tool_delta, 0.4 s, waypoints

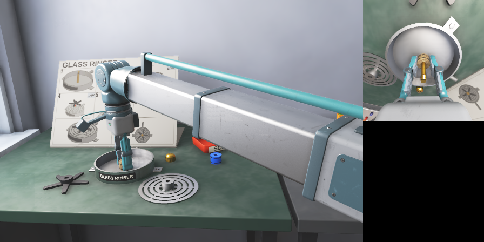R -170 337 764, 0 100 0, -51 0 86, 28. Base. Camera 362, -2 29 96, 100 6 0

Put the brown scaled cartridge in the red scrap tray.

R500500477500500500472 B500500500
